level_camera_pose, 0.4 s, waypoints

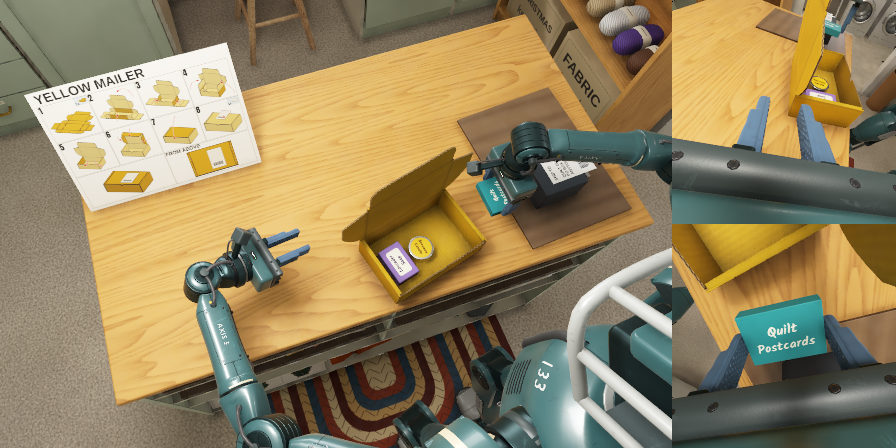R 351 1019 495, 1 100 0, -34 0 94, 78. L -75 977 366, 79 35 50, 54 -1 -84, 30. Base. Camera 1139, 0 92 38, 100 0 0
R588755374501600500466500594078 L481744342579535550554499416030 B500500500

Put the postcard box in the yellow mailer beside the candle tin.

R570757359501600500452500588068 L481744342579535550554500416030
